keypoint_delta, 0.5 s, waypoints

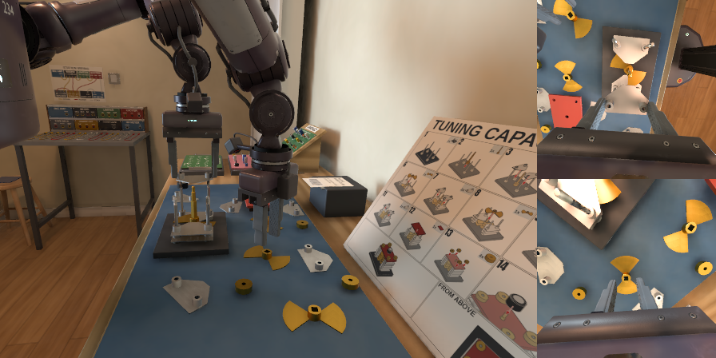R 8 240 468, 0 100 0, 57 0 82, 32. L -147 166 589, -1 100 0, -98 -1 -18, 69. Base. Camera 1148, 1 29 96, 100 -4 0

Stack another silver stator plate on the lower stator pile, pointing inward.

R500499499502500504497500496 L499513499505500502497499499 B499501500
